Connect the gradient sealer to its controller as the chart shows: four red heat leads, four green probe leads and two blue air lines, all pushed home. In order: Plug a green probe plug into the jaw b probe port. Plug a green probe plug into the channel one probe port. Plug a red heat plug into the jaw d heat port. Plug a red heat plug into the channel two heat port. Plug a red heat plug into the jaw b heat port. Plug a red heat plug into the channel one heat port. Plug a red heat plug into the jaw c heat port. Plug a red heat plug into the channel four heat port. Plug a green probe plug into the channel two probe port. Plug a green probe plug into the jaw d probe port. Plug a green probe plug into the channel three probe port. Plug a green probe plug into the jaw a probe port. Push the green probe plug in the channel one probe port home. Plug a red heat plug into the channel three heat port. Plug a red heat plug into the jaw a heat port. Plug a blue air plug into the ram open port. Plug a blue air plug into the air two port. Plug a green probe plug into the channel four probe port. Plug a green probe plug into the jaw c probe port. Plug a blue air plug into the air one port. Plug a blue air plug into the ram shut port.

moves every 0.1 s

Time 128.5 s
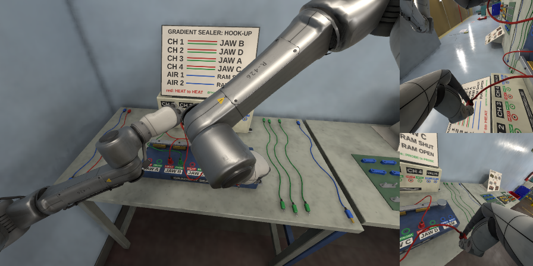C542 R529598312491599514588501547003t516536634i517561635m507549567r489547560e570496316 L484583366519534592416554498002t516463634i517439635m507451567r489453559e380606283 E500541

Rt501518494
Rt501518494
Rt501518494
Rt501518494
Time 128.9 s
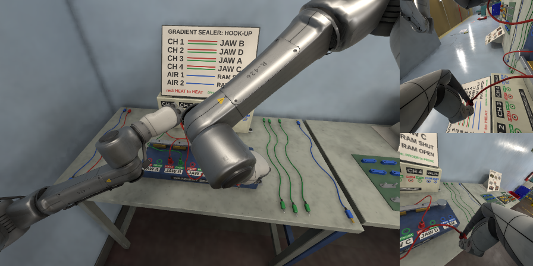C542 R529598312491599514588501547003t516536634i517561635m507549567r489547560e570496317 L484582366519534592416554498002t516463634i517439635m507451567r489453559e380606283 E500541

R499500499502501501500t501518494 L503499501499501501500
R495501499507503503500t501518494 L508498503496503504500
R490502499512504504500t501518494 L513499506493505507500
R486504500514505505500t501518494 L516501509491507509500t504477492i504522491r500500501
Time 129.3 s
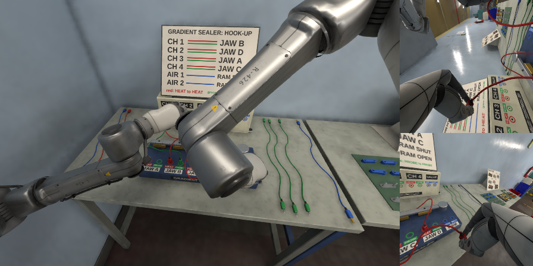C542 R526599313488596524590500544002t516536634i517561635m507549567r489547560e563497317 L487583368521540589413549498002t516463634i517439635m507451567r489453559e379598289 E500541

R483507502514505505500t501518494 L518505511490507509500t504473489i505525488
R481511505515506505500t501518494 L521508514490507509500t505470487i506529485
R479514507515506506500t501518494 L525513517490507510500t505466484i506533482
R476517510515505506500t501518494 L528517520490507510500t506463481i508535479
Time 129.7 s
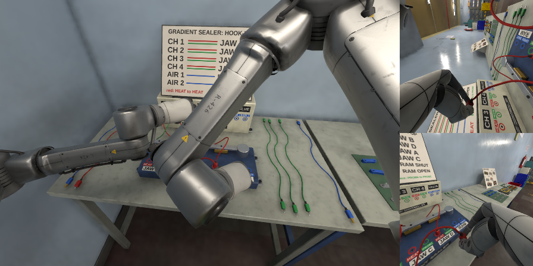C542 R518603316484587546593498536003t516536634i517561635m507549567r489547560e546503319 L497588374523555580407536502001t516463634i517439635m507451567r489453560e382579302 E500541

R475520513514505505500t501520493i503482492 L530521522491507509500t506461480i508537478
R475521515513505505500t501520493 L530524523491506508500t506462480
R476521518512504505500t502524491i504478490 L531527524492506507500t506462480
R477522521510503504500t502528488i505474487e474524499 L530528524493505506500t506462481
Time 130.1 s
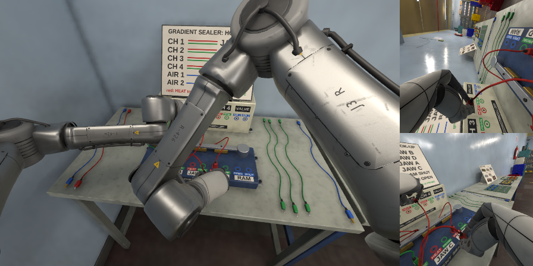C542 R506612324482575563596499528002t516537634i517561635m507549567r489547560e529515320 L509599385522567571403525507001t517462634i517439635m507451567r489453560e395567315 E500541

R479521524509503503500t503532486i506471485 L528528525494504505500t506462481
R482520528508503503500t504535484i505467482 L526528526495504505500t506462481
R486519531506502503500t504538481i507464479 L523528526496503504500t506462481
R490515532504501502500t504538481 L519525524498502503500t506462481
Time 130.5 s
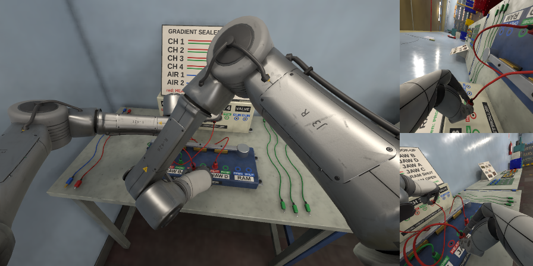C542 R498620335483567572597499524002t516537634i518561635m507549567r489547560e522524320 L519611395521573564402519510001t516462634i517439635m507451567r489453560e411561324 E500541

R495511530503500501500t504538481 L514520521499501502500t506462481
R499507527t504537481 L509515518499501501500t506462481
R501503520t504537481 L505509512t506462481
R502500510t504537481 L503503504t506462481
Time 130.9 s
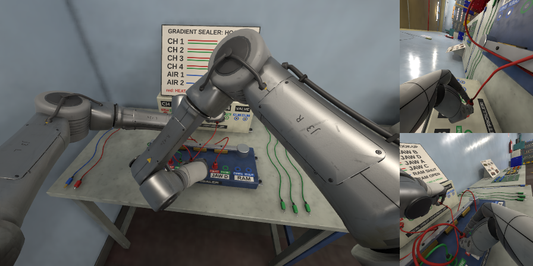C542 R495625347483564574597500523001t516538633i517561635m507549567r489547560e523528321 L523619404521575562402517512001t516462634i517439635m507451567r489453560e421558328 E500541

Rt504535483i507466481 Lt506464482i508535480
Rt502528488i505472486r500500499 Lt505471488i506529486m500500499r500500499
Rt501520492i504480491m500500499 Lt504479492i504521491
Rt501516494i503483493 Lt503483494i503518493
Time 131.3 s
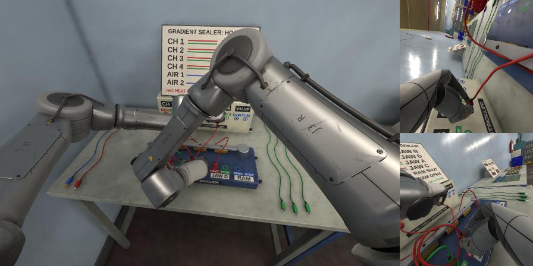C542 R496625349482564574597500523001t516538633i520561635m507549567r489547559e524528322 L524620405521575562402517512001t516463634i517439635m507451567r489453560e422559328 E500541

Rt501516495i500483493 L501500499
Rt501516495m500500501 Lt503482494m500500501
R501501499t501517494r500500501 L501499500
R502504499t502518494 L502499503
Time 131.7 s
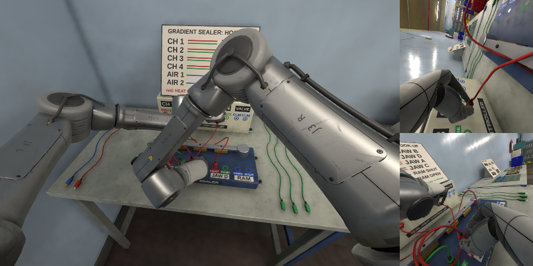C542 R496625349482565574597500523003t516536634i518561635m507549567r489547559e524528321 L524620405521575562402517512002t516463634i517439635m507451567r489453559e422558328 E500541

R502505500t502518494 L503499505
R501505500500500501500t502518494 L503499505
R501505499t502518494 L503499504
R501505499t502518494 L502500504
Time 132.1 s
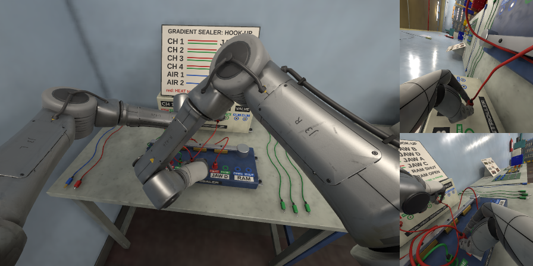C542 R496628349482564574597501523002t516537634i518561635m507549567r489547560e523530322 L525620408521575562402517512002t516463634i517439635m507451567r489453559e425556329 E500541

R500506500t502522492i503480491 L501500504
R500507500t503526490i505476489 L501500505t504479493i504520492r500500501
R500507501500500500500t503530487i505472486 L501501506t504475490i504524489
R500508501t504533485i507469484 L501501507t505472488i505527486
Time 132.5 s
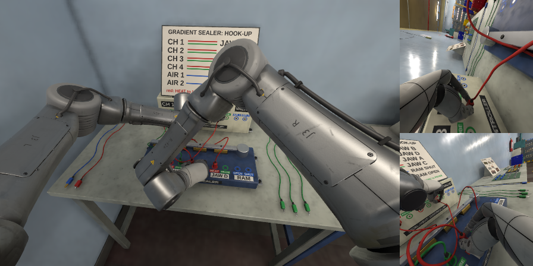C542 R496629350482564575597500523002t516537634i517561635m507549567r489547560e523532323 L525620410521575562402517512001t516463634i521439636m507451568r489453560e428555330 E500541

R500509501499501500500t504536482i507466481 L502501507500499501500t505468486i503531483
R500509501499504500500t505537481i507464479 L503500508501499504500t506465483i504534480
R500510501t505537481 L502501508t507462481i508537478
R500510501499498500500t504537481 L501501506500500499500t507461480
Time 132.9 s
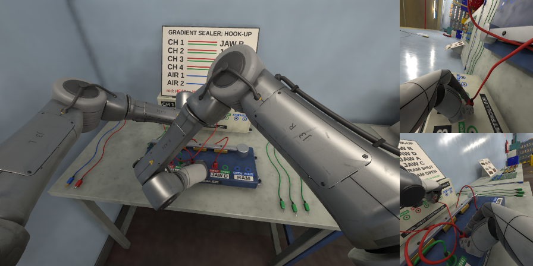C542 R496630351485563576598500519001t517538633i518561635m507549567r489547560e522534324 L525620412518576563402514511001t516463634i518440635m507451568r489453560e431552332 E500541

R501509501499496500500t504536482 L500501506500500497500t507461480i508536478
Rt504536482 L500501506500500498500t507461480
Rt504536482 Lt505461480i508537478
Rt504536481 Lt505462480
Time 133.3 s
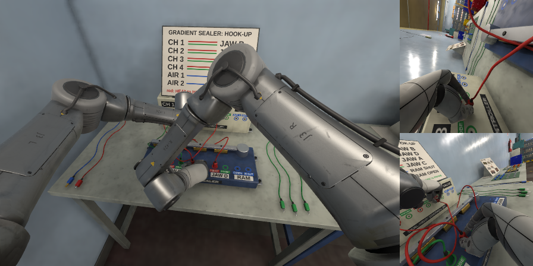C541 R496630351483563576597500522001t517539633i518561635m507549567r489547560e523533324 L525620413521576562402517512001t516462634i518439635m507451568r489453560e431553332 E500541

Rt504536481 Lt505462480
R501507501t504536482 L501501504t505462480
R501502500t504536482 L500500500t505462481
R501499500t504536482 L500500498t505462481
R501498500t504537481 L500499497t505462481
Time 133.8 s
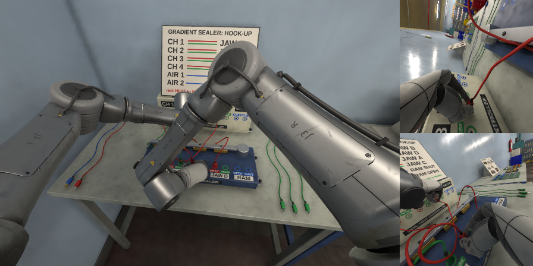C542 R496630350482564575597500523001t517538633i518561635m507549567r489547560e523532323 L525620412520576562402517511001t516462633i518439635m507451568r489453560e429554331 E500541

R501498500t504537482 L500499497t505462481
Rt504537481 L500499497t505462481
Rt505537481 Lt504464482i507535479
Rt505537481 Lt504463482i507536479
Rt505537481 Lt505462481i508537478
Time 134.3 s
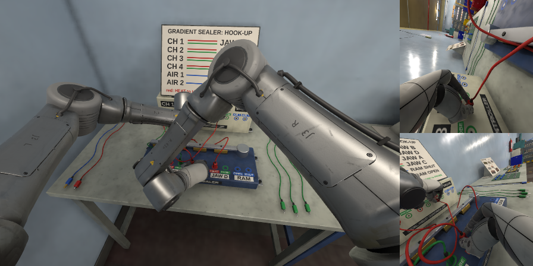C542 R496630349482564575597500523001t517538633i518561635m507549567r489547560e523532322 L525620410520575562402517511001t516462633i518439635m507451568r489453560e428554329 E500541

Rt502522492i504478491 L500499498t503477491i504522490
R501501499t500502499i500498499 L500499500t500498499i500502499
R500502499t500499500i500501500 L500499501t500501500i500499500
R500502500
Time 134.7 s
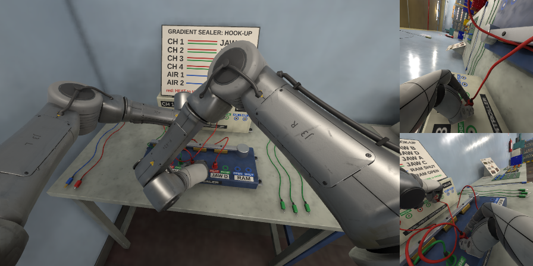C542 R496630349482564575597500523004t516536633i517563635m507549567r489547560e523532322 L525620411521575562402517512004t516464634i517437635m507451568r489453560e428554330 E500541

Rt500499500 Lt500501500i501500500
R501501499i500500499
Rt500496500i500504500 Lt500504499i500497499
Rt499493500i500509500m500498504r500498505 Lt499507500i499491499m500502504r500502505
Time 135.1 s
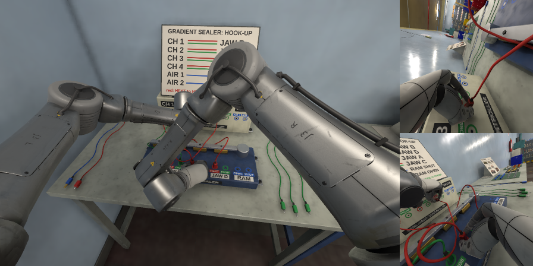C542 R496630349482564575597500523006t516534633i517564635m507549567r489547560e523532322 L525620411520575562402517511006t516465633i518436635m507451568r489453560e429553330 E500541

R501497498i499509500m500496506r500497507 L500498496i498490499m500501504r500503507
R502491497t499497501i499505500m500499505r500497507 L500496492t499503501i498494500m500501508r500503507
R504484496500500501500m500500507r500499505 L498492487501501500500i499499501m500501508r500501506
R506477495500501502500m500500503r500499504 L496489483501502499500m500502505
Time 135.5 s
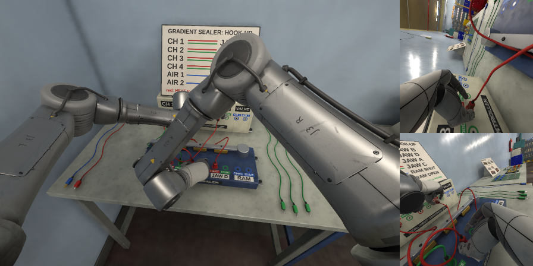C542 R497627348482564575597501523015t515529634i516573635m507547574r489544568e524529322 L524618409521575563402517512015t515471634i516427635m507453576r489457568e425554329 E500541

R510470496499503503500m500500502r500500503 L493485480502503499500m499500503
R514463499499504504500m499500502 L490483478503504499500m499499502r500500501
R517459501498504506500 L488483477503505499500
R519458503498505507500 L487482478504506499500m500499502
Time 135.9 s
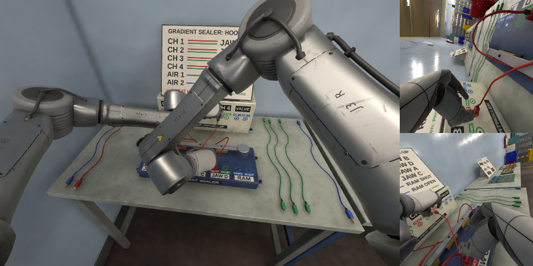C542 R502612348481564574598508518015t515529634i516573635m507546577r489544571e535516322 L520611400525572565403518518014t515471634i516427636m507453579r489456571e414554326 E500541

R520458504498506508500m500500502 L488483479505507499500
R520458505498507508500e541467493 L487484480505508498500
R521458506498508509500m500501502e543469490 L486484480506509498500
R521458507498508510500 L485484481506510498500
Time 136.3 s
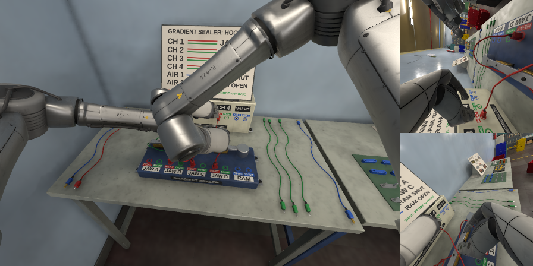C542 R511591351480564574597523506015t515529634i516573635m507547579r489544571e553500319 L513602391536565568407518532015t515471634i516427636m507453580r489456571e402550321 E500541

R521459508497508511500 L486485481506511498500
R522461508497509512500 L486485482507511498500
R522462509497510512500 L486486483508511498500
R521464509497509512500 L487487483508512498500
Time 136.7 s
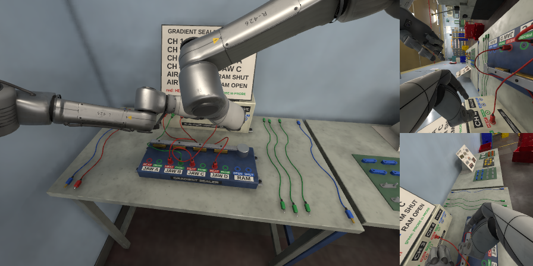C542 R520574355479564574591540491015t515529634i516573635m507547580r489544571e574492312 L507596384548555568414516548015t515471634i516427636m507453580r489456571e393544316 E500541

R519466509497509512500 L488488484508512498500
R518469509497510512500 L489489485508512498500
R517472510497510512500e530498488 L489491486508511498500
R516475509497509512500e527499488 L489491487507511498500
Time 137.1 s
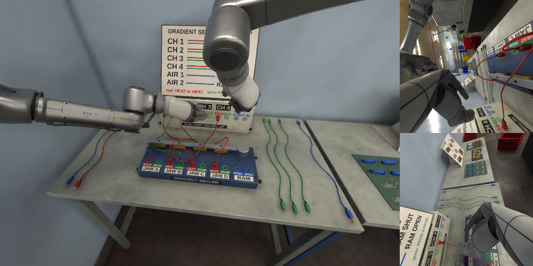C542 R528561360478564573580555476015t515529634i516573635m507547580r489544571e590489306 L502591377561545565424511564015t515471634i516427636m507453580r489456571e388540312 E500541

R515476508497509513500 L490492488507512498500
R514477508497510513500 L491492488508512498500
R514480508497510512500 L492494489508512498500
R513482508497509512500 L493495489508512498500
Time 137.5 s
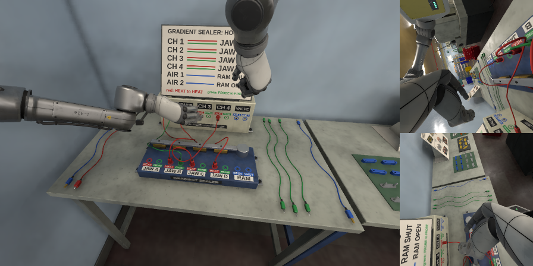C542 R534552364476564573564567463015t515529634i516573635m507547580r489544571e600490302 L498588372573536558436505577015t515471634i516427636m507453580r489456571e385537310 E500541

R512484508497509513500 L493495490508512498500
R510486508497509513500 L494495490508512498500
R509487507497509512500 L495496490508511498500
R509488507497510512500 L495497491508511497500
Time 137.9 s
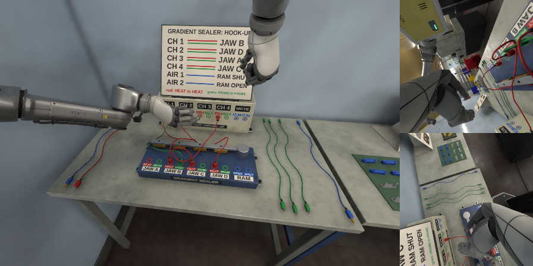C542 R538546367475563574544575451015t515529634i516573635m507547580r489544571e607493299 L496586368583527549450496587015t515471634i516427636m507453580r489456571e385537309 E500541

R508490507497510513500 L495497491508512497500
R508491506497509513500 L496497492508512498500
R508493506497509512500 L497498492508511498500e508498506
R507495506497509512500 L498499492508511498500e508499506
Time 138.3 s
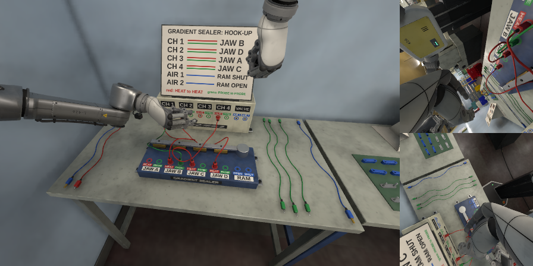C542 R541543371474562574522578442015t515529634i516573635m507547580r489544571e612496298 L494585364591518537465487593015t515471634i516427636m507453580r489456571e386537310 E500541

R506495506498510513500 L499499492509512498500e508505507
R505497506497511514500 L499499491509513498500e508506507
R503498505497509512500 L499500493507511498500e509504507
R502499502499504507500 L499500496504506499500
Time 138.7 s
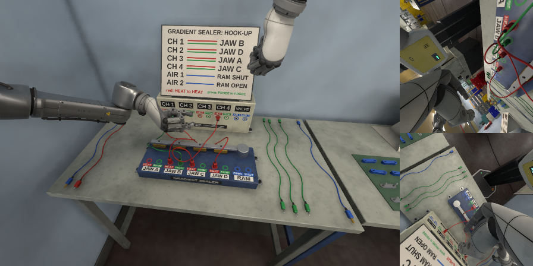C542 R543542374474561575500578437015t515529634i516573635m507547580r489544571e616500298 L494585361596512524480477595015t515471634i516427636m507453580r489456571e388538312 E500541

hold
R500498498500500500500
L500499498
hold
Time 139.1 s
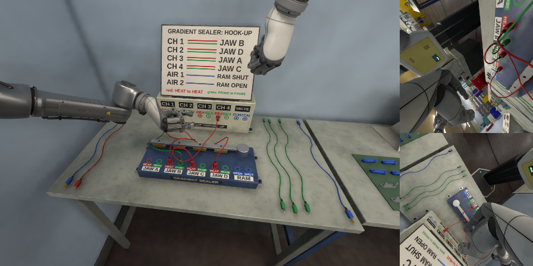C542 R543541374473560575498578437015t515529634i516573635m507547580r489544571e616500297 L494584360597512522481476595015t515471634i516427636m507453580r489456571e388538312 E500541

hold
R500500499
B501494500
B503482499
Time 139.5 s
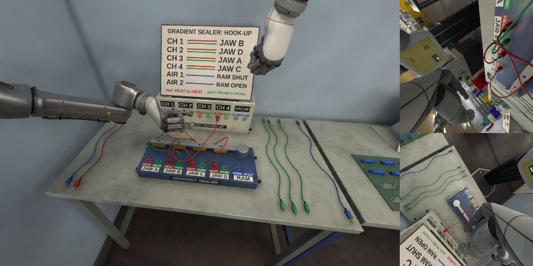C542 R543541374474560575499578437015t515529634i516573635m507547580r489544571e617500297 L494584361597511522481476595015t515471634i516427636m507453580r489456571e389538312 E500541

B505468499
B507457498
B509448497
B510442497
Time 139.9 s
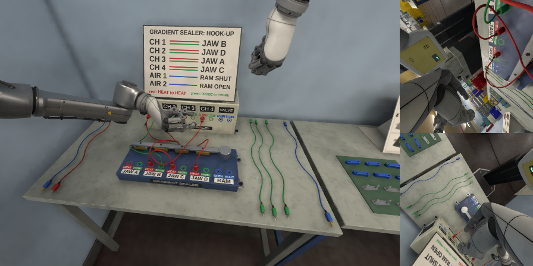C542 R544542374473560575498578437015t515529634i516573635m507547580r489544571e617500297 L495584361597512522481476595015t515471634i516427636m507453580r489456571e389538313 E500541

B510440498
B510441498
B510445498
B508453498
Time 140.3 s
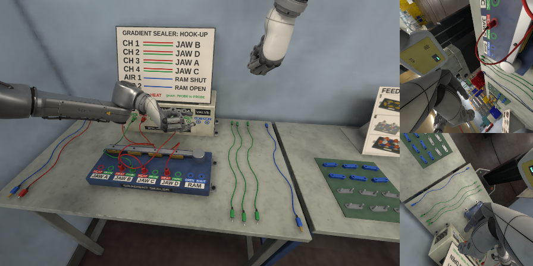C542 R543542374473560575498578437015t515529634i516573635m507547580r489544571e613500297 L494584360597512522481476595015t515471634i516427636m507453580r489456571e385538312 E500541

B506463498
B504476498
B502489499
hold
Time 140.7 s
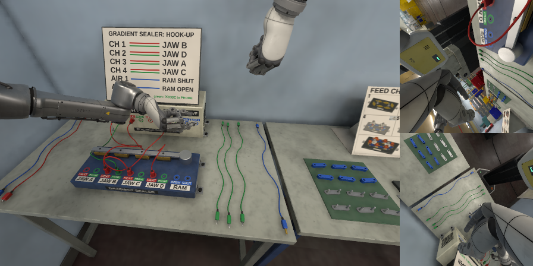C542 R542542374473560575498578437015t515529634i516573635m507547580r489544571e614500297 L493584360597512522481476595015t515471634i516427636m507453580r489456571e386538312 E500541

hold
hold
hold
hold
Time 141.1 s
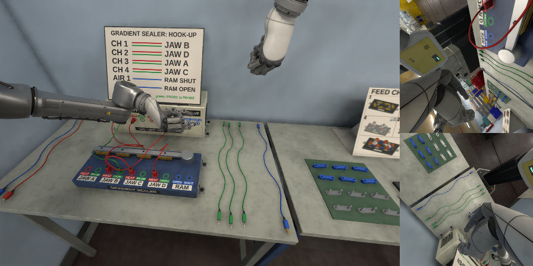C542 R543541374473560575499578437015t515529634i516573635m507547580r489544571e616500297 L494584360597512522481476595015t515471634i516427636m507453580r489456571e388538312 E500541

hold
hold
hold
R500500501499505503500t501503500i500498500 L499499497501505503500
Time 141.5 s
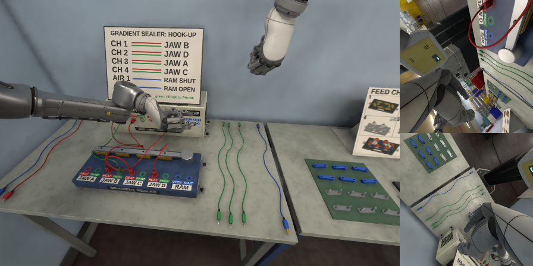C542 R543541374474560575498578437015t515529634i516573635m507547580r489544571e616500297 L494584360597512521482476595015t515471634i516427636m507453580r489456571e388538312 E500541

R502501504498510507500i500496500 L500499496503511505500
R504502506498512509500 L502499495503514507500
R503503507498513510500t501509498i501492498m500500499r500500499 L503500494503516508500
R502504508498513510500t500501500i499500500m500500501r500500501 L503500492504517508500
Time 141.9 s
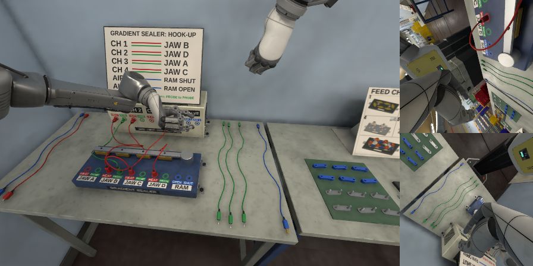C542 R544543377480560577475573437005t516536634i517567634m507547579r489544571e617502298 L494585358598522501505471595015t515471634i516427636m507453580r489456571e396535317 E500541

R501505508498513510500t500504499i500496499m500500501r501500500 L502501491504516508500
R500507508498514510500t501511497i502489497m500500497r500500498 L503501491504516508500
R500508509498514510500t500497501i500501501m500501500r500499500 L504502490504517509500e531492513
R500510510498513510500m500500501r500500501 L505503489504516509500e532490512
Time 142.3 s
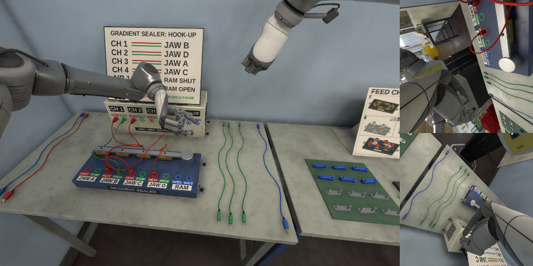C542 R544546381487560579455567441000t517541632i518561633m507547578r489543570e619505299 L495586354593532482529468590014t515471634i516427636m507453580r489456571e406531321 E500541

R500512511498513510500m500500502 L506503489503516508500
R499513512498513509500 L506505487503516508500
R499515513498514509500t500499500 L506506486504516508500
R498517513498514510500 L506506486504517508500
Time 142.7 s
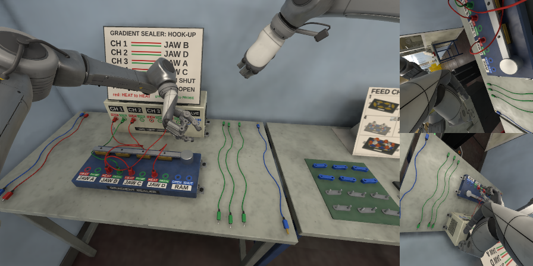C542 R545553388496562578432555452009t516533635i517568636m507547580r490544572e619509301 L498589347580545461555468577014t515471634i516427636m507453580r489456571e417527325 E500541

R497519513498513510500 L507507485504517508500
R496521515498513510500 L509508484504516508500
R496523516498513510500 L510509482504516508500
R496525517498513510500 L510510481504516508500e533495504
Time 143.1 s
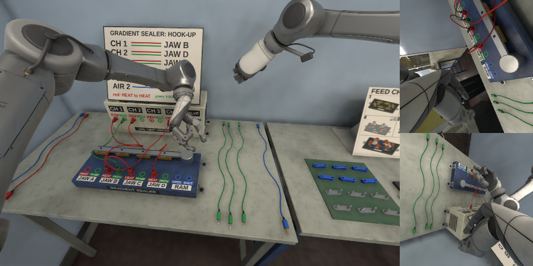C542 R544563395502565576416542466009t516533634i517568636m507547580r490544572e618515304 L501594340563556446576472559014t515471634i516427636m507453580r489456571e429525327 E500541

R495528517498514510500 L510511481504516508500e536494503
R495530518499514510500 L511513479504516509500e536499503
R494533520499513510500 L512514478503516508500e535502502
R493537521498513510500 L513516477503516508500e538503501
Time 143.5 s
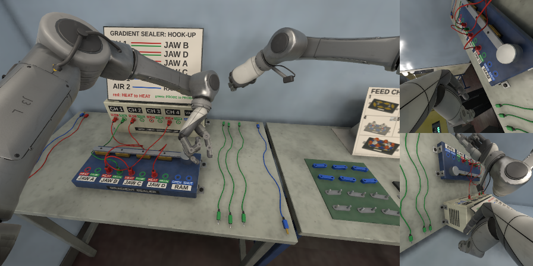C542 R542578405507569572405527483009t516533634i517568636m507547580r490544572e616522309 L505601331541565436591480537014t515471634i516427636m507453580r489456571e443523328 E500541

R493540522498513509500 L514518476504516508500e538503499
R493542522499513509500 L514520475504515507500e539504498
R492543522499513509500 L514521475504514507500e538507497
R491545521499512508500 L514522475504513507500
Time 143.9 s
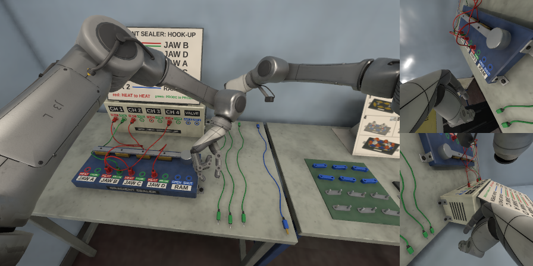C542 R539597415511573567401513502009t516533634i517568636m507547580r490544572e610533316 L511610320518573434598489515014t515471634i516427636m507453580r489456571e459524327 E500541

R491546521499510507500 L513523475503513506500
R492546520500509507500 L512524477502511505500
R492546518500509506500 L512526479502510505500
R493544516500507505500 L510526481503508504500
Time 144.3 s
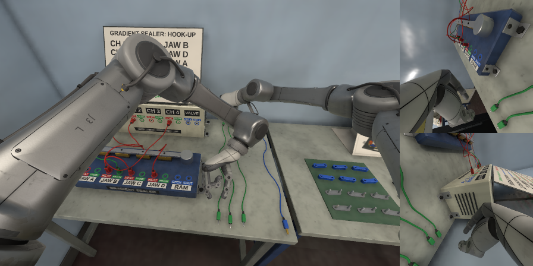C542 R536618424513576564401504516009t516533634i517568636m507547580r490544572e602549322 L516622311500575434600497498014t515471634i516427636m507453580r489456571e474530324 E500541

R494541513500506504500 L508526484502506503500
R495535508500504502500 L505525489501504502500e520519495
R495528504501502501500 L503522492501503501500
R497516500 L501513495
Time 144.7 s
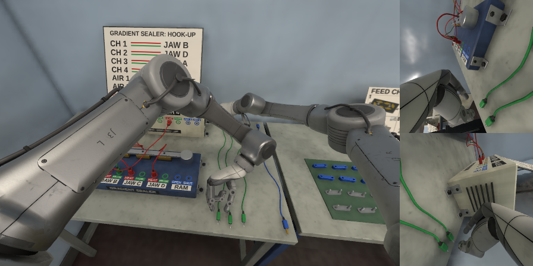C542 R535633428514577562402500521009t516533634i517568636m507547580r490544572e596564323 L518632307494576435600500492014t515471634i516427636m507453580r489456571e483537322 E500541

hold
hold
hold
hold
R499499499
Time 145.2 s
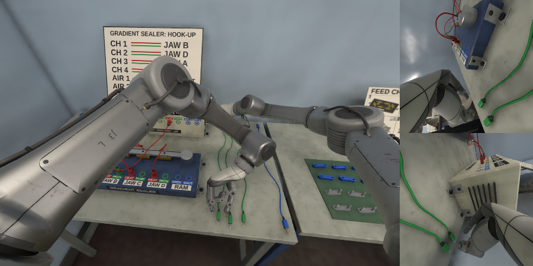C542 R535633428514576563402500521009t516533634i517568636m507547580r490544572e596565323 L518633307495576436600500492014t515471634i516427636m507453580r489456571e483538322 E500541

L499499500
L498499500
hold
hold
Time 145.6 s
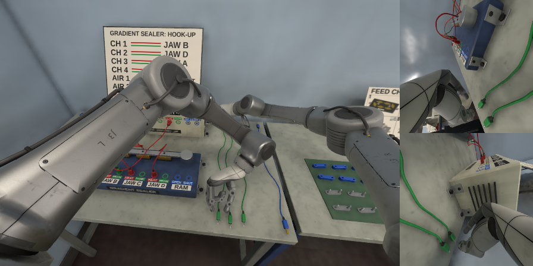C542 R535633428514576563402500521009t516533634i517568636m507547580r490544572e596565323 L518633307495576436600500492014t515471634i516427636m507453580r489456571e483538322 E500541

hold
R500506498 L499507499500502500500
R500513498500499500500 L500515498500503500500
R499516499 L500517498500503499500e503519500
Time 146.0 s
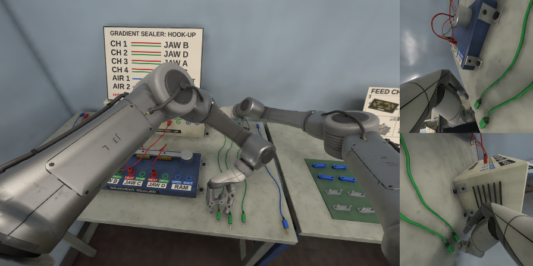C542 R535637428513577563402500520009t516533634i517568636m507547580r490544572e595569323 L518637307493576436599500489014t515471634i516427636m507453580r489456571e484541322 E500541

R500513499500499500500 L500515499501503499500e498521502
R499511498500499500500 L499511499e496520503
R499506498 L499507499e498515502
R499503498 L499503498e500509501
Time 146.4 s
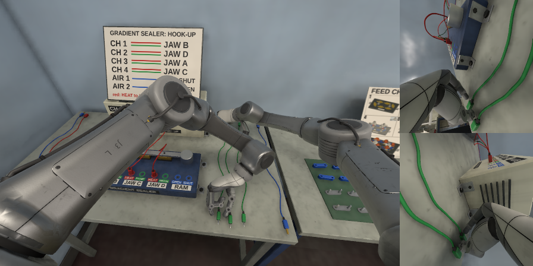C542 R535641428512577563402500519009t516533634i517568636m507547580r490544572e594574322 L518641307492577436599500487014t515471634i516427636m507453580r489456571e483548323 E500541

Le500506501
hold
hold
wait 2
R498498498
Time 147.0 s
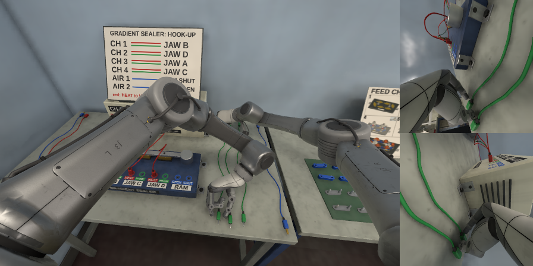C542 R535642428512577563402500519009t516533634i517568636m507547580r490544572e593574322 L518642307492577436599500487014t515471634i516427636m507453580r489456571e482549323 E500541

R498497498
R498497498
hold
hold
Rt500502500i500498500 L499500499t500499500i500503500
